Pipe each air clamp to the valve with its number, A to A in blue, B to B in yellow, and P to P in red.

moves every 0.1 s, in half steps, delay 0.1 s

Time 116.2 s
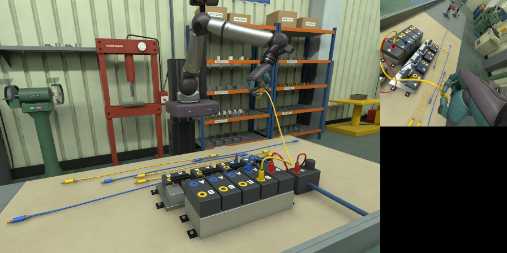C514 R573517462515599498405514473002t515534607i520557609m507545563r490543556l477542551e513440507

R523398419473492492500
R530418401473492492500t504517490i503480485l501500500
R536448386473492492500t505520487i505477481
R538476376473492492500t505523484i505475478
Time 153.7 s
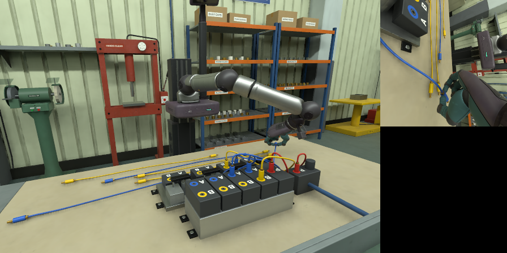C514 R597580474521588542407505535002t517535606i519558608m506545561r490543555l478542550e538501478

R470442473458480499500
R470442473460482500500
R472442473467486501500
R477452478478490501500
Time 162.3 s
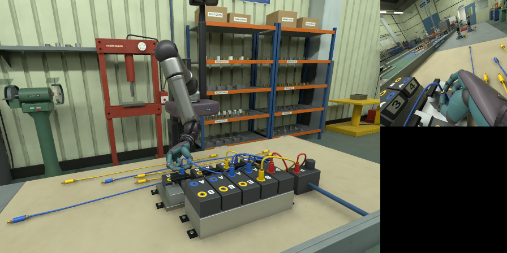C514 R490579406531555422408496461002t519536606i518560608m506546563r490543556l478542551e474474478

R500494502t500496500i500505500
R498486500502500502500
R496478497508504511500t500496500i499500500m500499503r500499502l500499501
R498474498517508521500t499497500m500498507r500497503l501497503
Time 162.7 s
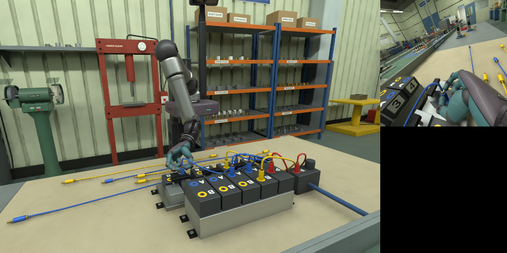C514 R490578406530556423408495461008t519533606i518565608m506546563r490543556l478542551e474472479

R500478498515508519500t499498500m500498507r500498506l500499504
Rm500499507r500499504l501499503
Rm500500505l501500506
Rm500500502r500500502
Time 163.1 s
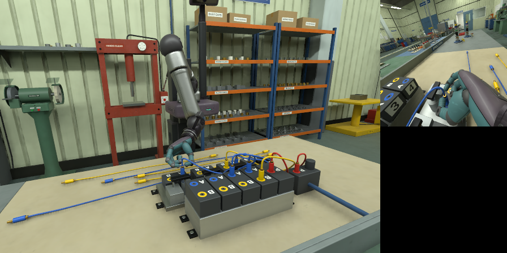C514 R490576406522564426408490463008t518530606i518564608m506543572r490540561l479540556e479468480

Rm500500502r500500502
Rr500500502
Rt500505500i501495500r500500503
R499500504
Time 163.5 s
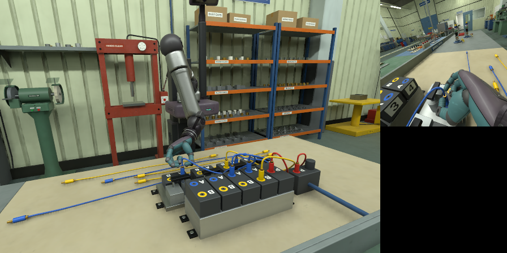C514 R490576406522564426407490463007t518531606i518563608m506543574r490540564l479540559e479468480

Ri501495500
Ri500497500r500500501
R500502502t500501500
R500504502t500497500
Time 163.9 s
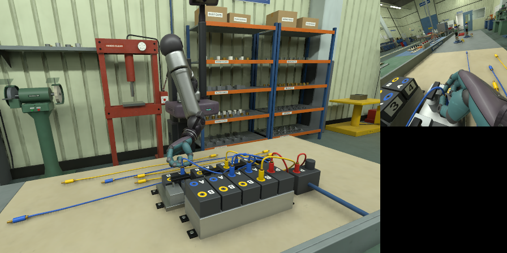C514 R490576406522564426407490463000t518535606i518558608m506543574r490540566l479540559e479468480

R500510502t500503498i501494498m500500499r500500499l500500499
R502516502t501510495i502489494m500500497r500500497l500500497
R502522502t501513493i503487492
R501530504t501513493i503487492m500500497r500500497
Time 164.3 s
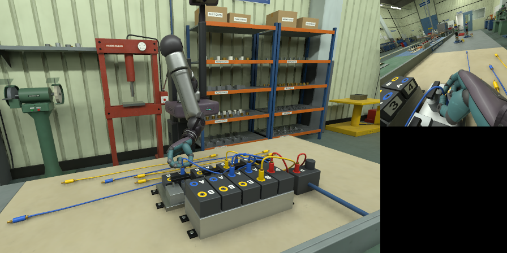C514 R490577406522563426407489464000t520536605i519555607m506543571r490540563l479540557e479469479

R501536504t500512494i503488493m500500497r500500497l501501498
R503542505t499511495i502489495m500500497l501501498
R505540505m500500497r500500497l501501498
Rt498509496i502490496m500500497l500500498
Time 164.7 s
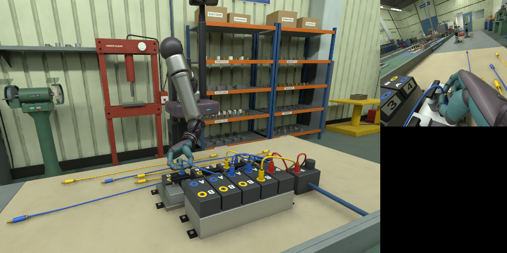C514 R490579406521562425407488464000t522537604i520555605m506543567r490540560l479541554e479472477

Rt497509496m500500497r500501497l500500498
Rt497510496i500489496m500500497l500500498
Rt496511495i499488495m500501498r500501498l500501498
Rm500501498
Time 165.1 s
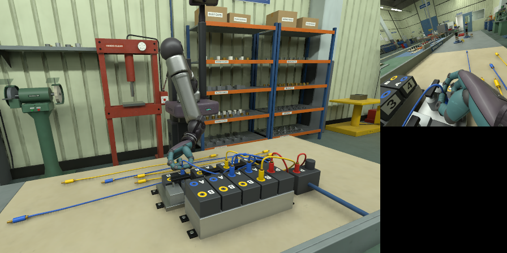C514 R490579405521562425407488464000t522538604i520556605m506543564r490541558l479541552e479472477

R505530509i501487495
R503520509t497507497i500491497m500500502r500500501l501499501
R501506506t496498502i499501501m500500506r499501504l501499504
R501500506t496492503i498508503r500499505l501498507
R499494506t496491503i498509503m500500504
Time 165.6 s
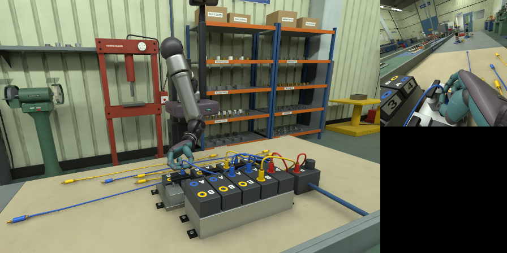C514 R490579406522563426408489463000t521537604i519557605m506544567r490541560l479540554e479470478

R499490506t496490503i498509503m500500502r500498504l500499504
R497486506t499496501i499508503m500500502
R494470511t500500499i500501500m500500505r500500502e489476517
R489452520500500500500t500501499i500498499r500501502
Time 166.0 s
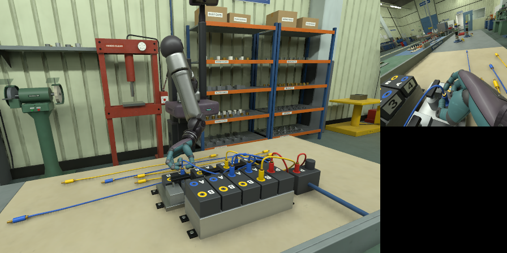C514 R490577406522564426408490463013t517528607i517567609m506544571r490539564l479539559e479468479

R477434533503496507500
R466426539508492511500
R456440536513486522500
R457460528518482529500
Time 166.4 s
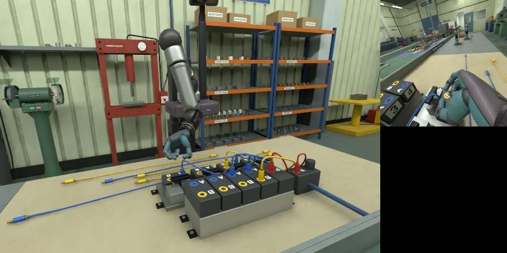C514 R486567411521567428409487461011t517529606i517565608m506544574r490540566l479539559e477457488

R460480520521478534500
R465488515523478536500
R466494511523478536500
R468494509521478536500
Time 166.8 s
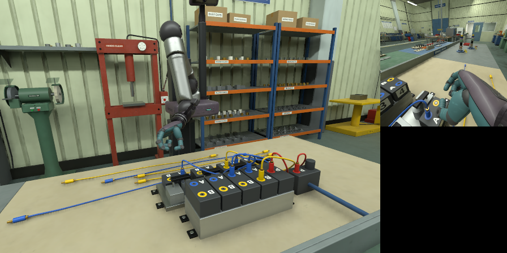C514 R479564415516578439418476448011t517529606i517565608m506544574r490540566l479539559e479451493

R469498507521476536500
R469498507521476536500
R467502507523478536500
R469502507523478536500
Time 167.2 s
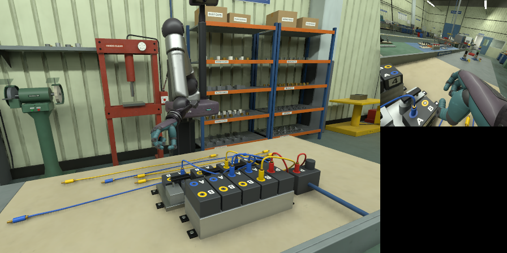C514 R474564416506587451432467434011t517529606i517565608m506544574r490540566l479539559e481448495

R469504507523478536500
R470504508523478536500
R469506507523478536500
R469506505521478536500
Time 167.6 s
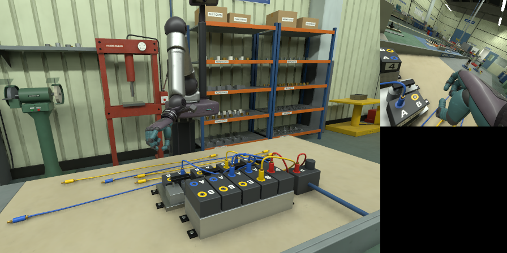C514 R468565418492593463449465422011t517529606i517565608m506544574r490540566l479539559e485447496

R469508505521476536500
R471510506521476536500
R471512506523478536500
R473514506523478536500
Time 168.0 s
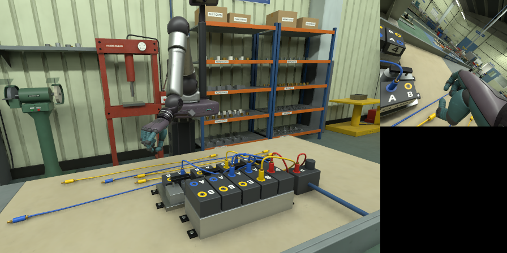C514 R462566419477593473468466412011t517529606i517565608m506544574r490540566l479539559e488448495

R473516506523478536500
R475516506521478536500
R475518506521478536500
R477520504521476536500e523520479
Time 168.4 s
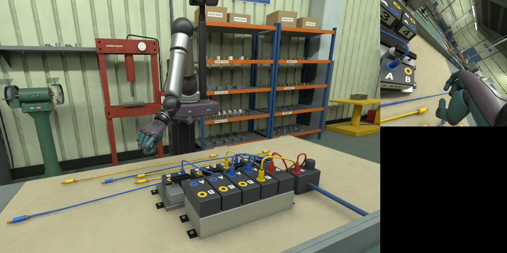C514 R457569419461590481486473405011t517529606i517565608m506544574r490540566l479539559e493450492

R479522505523476536500e526522478
R481524503523478536500e530526474
R483530503523478536500
R485534504521478536500
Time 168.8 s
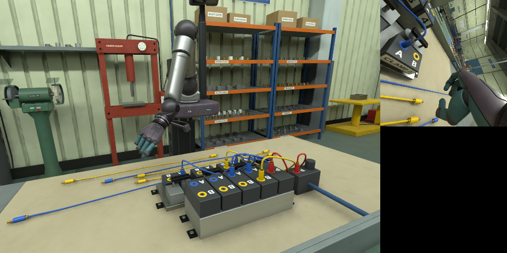C514 R453573420445582486503485401011t517529606i517565608m506544574r490540566l479539559e497454488

R487550504519478533500
R491562505518482529500
R493566503511488520500
R498558502
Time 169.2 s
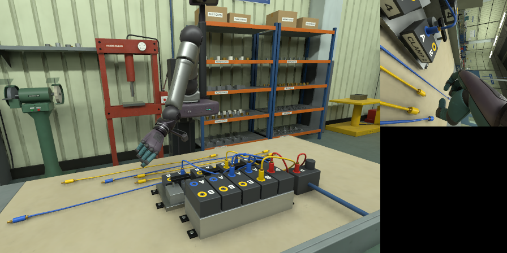C514 R451581421432572487517498401011t517529606i517565608m506544574r490540566l479539559e503463481

R498538502
R500520502
hold
hold
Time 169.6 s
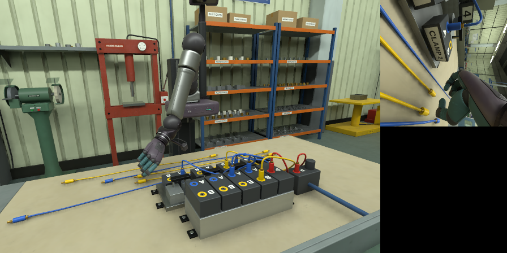C514 R450587420430571487518500402011t517529606i517565608m506544574r490540566l479539559e503468478

hold
R499514504
R499528504500502498500
R499540504
R500542502
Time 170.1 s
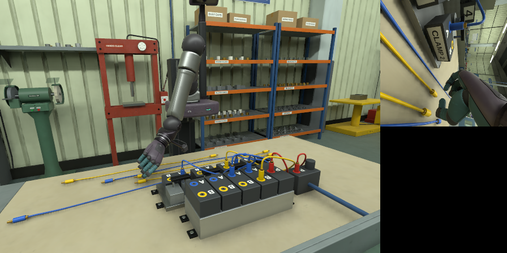C514 R450590421431571487518500402011t517529606i517565608m506544574r490540566l479539559e503471477

R500536502
R500526502
R500516502
Rt501501500
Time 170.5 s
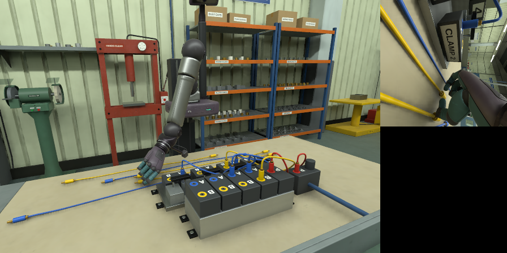C514 R450596421431571488517500402011t517529606i517565608m506544574r490540566l479539559e503475474

R500502502
hold
hold
Rt501504500i501495500
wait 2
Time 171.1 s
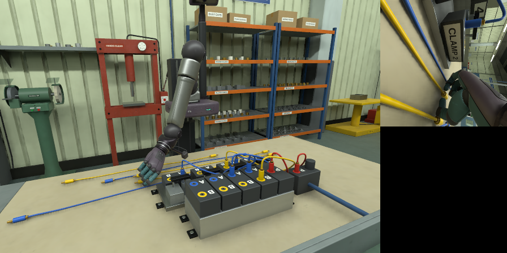C514 R450596421431571487517500402007t517531606i518563607m506544574r490540566l479539559e502475474

Rt500502500i500496500
Ri500496501
Rt500498500i500500501
Rt501510495i502490494m500500498r500500499l500500499
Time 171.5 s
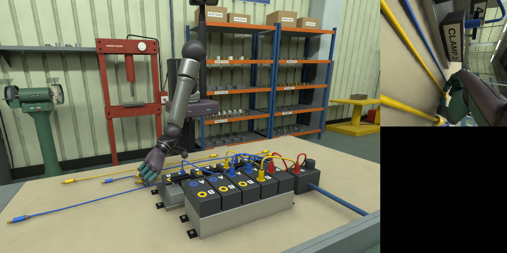C514 R450596420431571487518499402003t517533606i518559608m507544574r490540566l479539559e502475474

Rt503522486i505480485m500500497r500500497l500500497
Rt505528480i507474478m500500497l501500497
Rm500500497r500500497
Rt504529479i507472477m500500497r500500497l501501498
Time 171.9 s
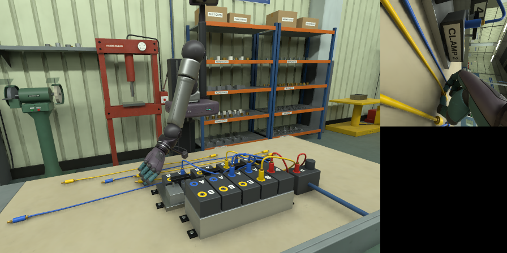C514 R450596421431571487517499402002t518535605i518559607m507544571r490540563l479539557e502475474

Rm500500497l500500498
Ri507471476m500500497r500500497l500500498
R500502502m500500497r500500497l500500498
R500500502
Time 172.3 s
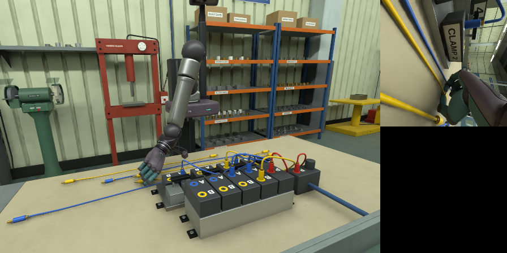C514 R450596421431571487517500402001t518536606i518560608m507544568r490540560l479539554e502475474

R500494502i507471475m500500497r500501498l500501498
R500486502
R500474502t504526479i507472476m500500497r500501498l500501498
R500460502500502498500t503523483i506474480m500501497r499501498l500501498
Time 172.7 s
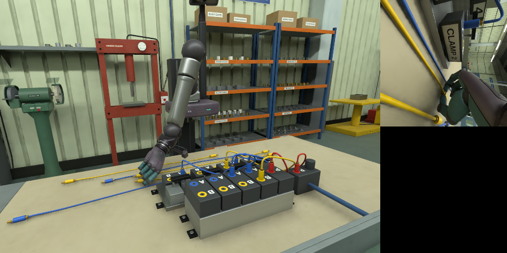C514 R450595421431571488518500402001t518536606i518560608m507544564r490541557l478541552e503474475

R500446502501502496500t502519487i505477484r499501497
R502434498498506490500t501515490i504481488m500501498l500501498
R505430497495510479500t500512492i503484490m500501499r500501499l500501499
R507432495491514468500r500502500l500501500
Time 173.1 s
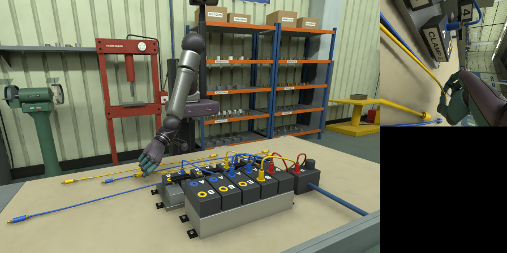C514 R451585421435575489515498401002t518535606i518559608m507545561r490542555l478542550e502464480

R511434494490516462500
R513438492490516460500t501513493m500500501
R518438489490516460500
R518440489491514466500
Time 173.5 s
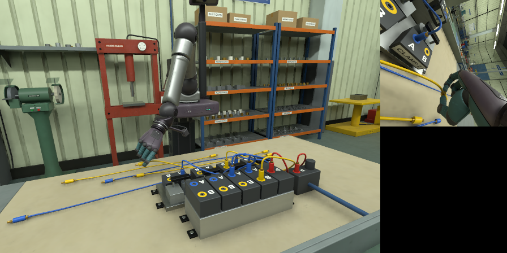C514 R454575419451587489504490401002t518535606i520558608m507546562r490543555l478543550e493453488

R520442487492512472500
R518454491495508481500
R513472494498504490500
R504488499
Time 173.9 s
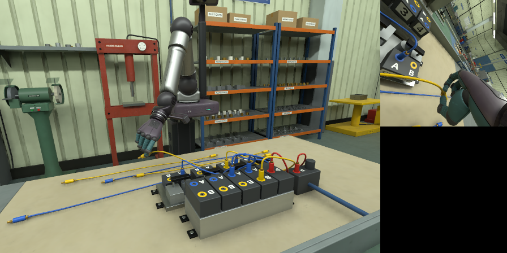C514 R457567417463592489497487401002t518535606i520558608m507546562r490543555l478543550e490448494

hold
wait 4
R497500504
hold
hold
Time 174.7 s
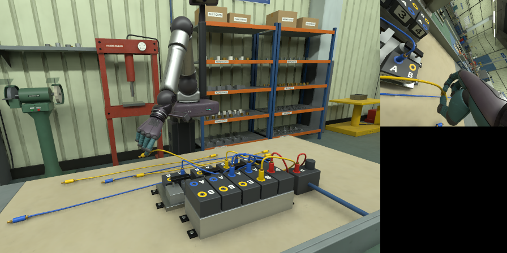C514 R457567417463592489497487401002t518535606i520558608m507546562r490543555l478543550e490447494

hold
hold
R522490491500502498500
R544478481499504494500
R574464467495508483500
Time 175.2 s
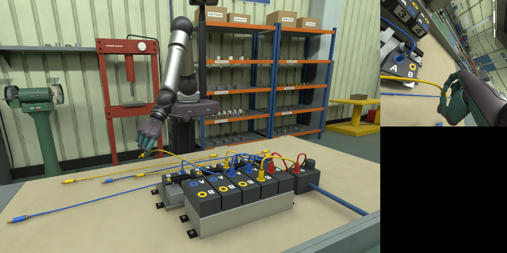C514 R458567416463592489496487401002t518535606i520558608m507546562r490543555l478543550e493447494

R591456460492512472500
R604450456489516464500
R609448452490518460500
R611446451489520456500
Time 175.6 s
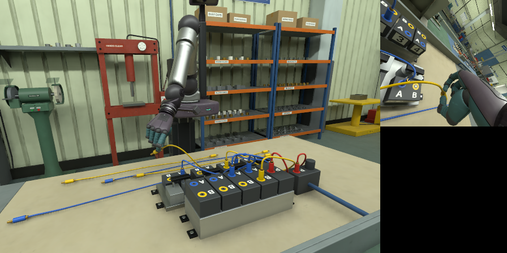C514 R474560409477596487487484402002t518535606i520558608m507546562r490543555l478543550e503445497

R613448451489520456500
R611446451489520456500
R613448451489520456500
R611448451489520456500
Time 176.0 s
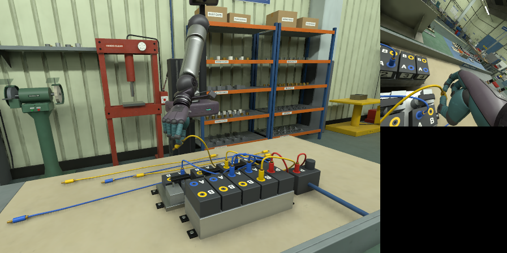C514 R494551400500598482472483406002t518535606i520558608m507546562r490543555l478543550e514445500

R613448451489520456500t502513493l501499501
R611446451488520458500e581526511
R611446451488520458500e581532511
R611450449488518458500e576536506
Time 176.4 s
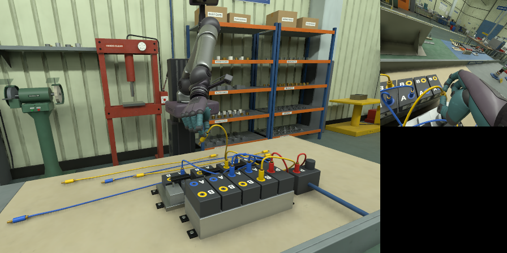C514 R516542390525593474455487412002t518535606i520558608m507546562r490543555l478542551e527449502

R608456444489518456500e565542498
R594472432489520456500e546550479
R573494422488520458500e523556459
R539520433489516464500t502513493i502485489e492544450
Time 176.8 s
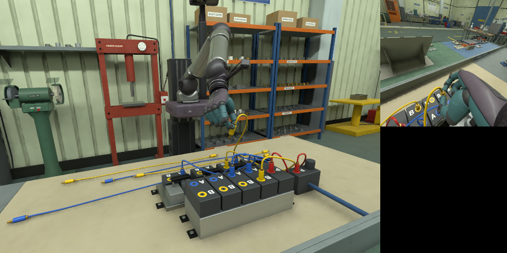C514 R532536381541584466445494417002t518535606i520558608m507546562r490543555l478542551e536457500

R509538453492512472500t503515492i503483488e465528450
R489546470494510477500t503518490i503481486m500499501e443514451
R481548477495508481500e431510451
R480554483497508483500t501514493i503485490m500500499e454522456
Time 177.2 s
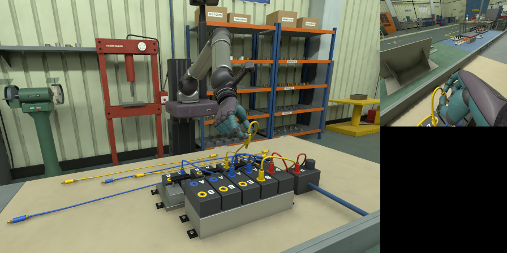C514 R535542372552575459438500421002t519535606i518558608m507545562r490543555l478542551e529460492

R484564487498506488500m500501500e505546468
R491572494497506491500e548568477
R497570495497504493500m500500501e561574483
R498562498e552568488
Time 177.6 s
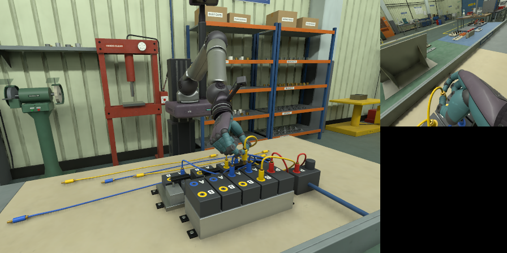C514 R533553370556571456436503424002t519535606i520558608m507546562r490543555l478542551e532469487

R496546499e536552489
Re519530495
hold
Rt501516491i502484490
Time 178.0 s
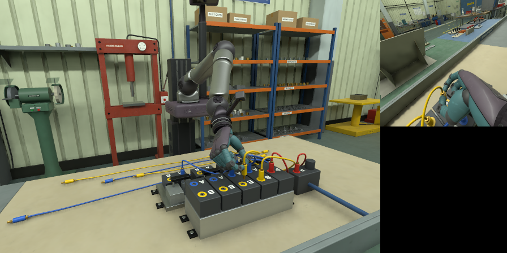C514 R533560369556569455435503424002t519535606i520558608m507545563r490543555l478542551e537475486

hold
hold
hold
R498508502495492505500
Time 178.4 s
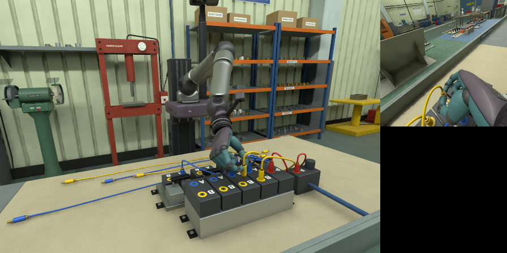C514 R533560369556569455435503424002t519535606i518558608m507545563r490543555l478542551e537475486

R498516502490486511500
R498520502490486511500
R498516502
R496512501t501519488i504481487
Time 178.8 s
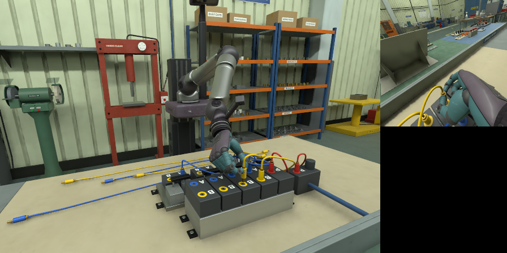C514 R533563369556570456440497420002t519535606i518558608m507545563r490543555l478542551e542482486

R496512501t502522486i505479485
Rt503525483i506476482
R498506502t503528480i506474479
Rt503530477i507472476
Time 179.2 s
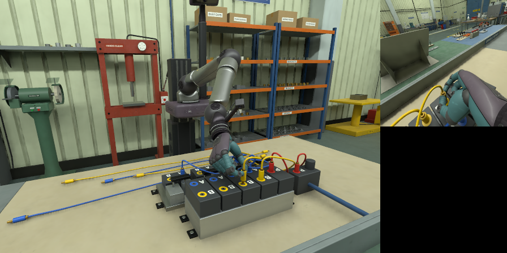C514 R533564369556570455440497420002t519535606i518558608m507545563r490543555l478542551e543484486

Rt504531475i508471474
hold
hold
hold
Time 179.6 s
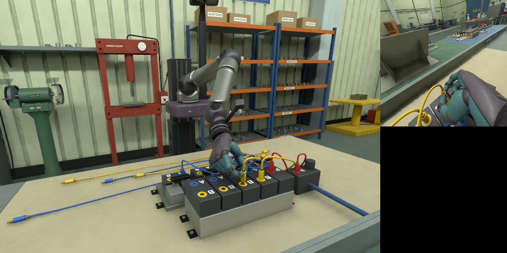C514 R533564369555570455440496420001t519536606i518559609m507545563r490543555l478542551e543484486

R498506502
R499510504
R499512504
R499514504
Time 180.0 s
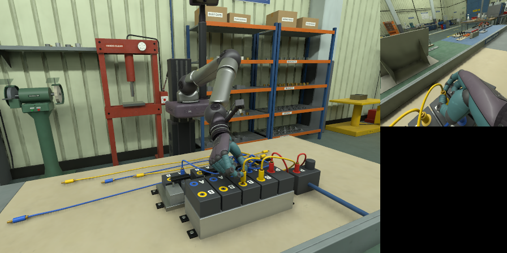C514 R533564369555570455440496420001t520537606i518560609m507545563r490543555l478542551e543484486

R499516504
R499516504
R499516504
R500516502
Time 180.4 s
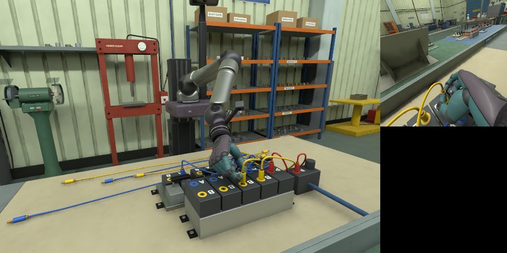C514 R533566370555570455440496420000t521538605i518561609m507545563r490543555l478542551e544485486

R500518502
R500520502
hold
hold
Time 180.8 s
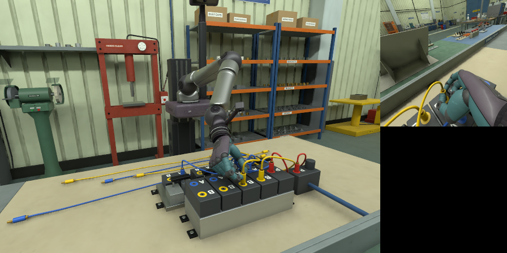C514 R533566370555570455440496420000t522539605i518562609m507545563r490543555l478542551e544486486

hold
R498512502t501525481i508469476m500499501r500499501l500500501
R498508502t498513491i504480488m500499505r500500503l501499503
R498506502t496498501i501495497m500500506r500497507l501498507
Rt496491503i500502499m500499508r500497509l500498505
R498498502t495491503m500499507r500498507l500499503
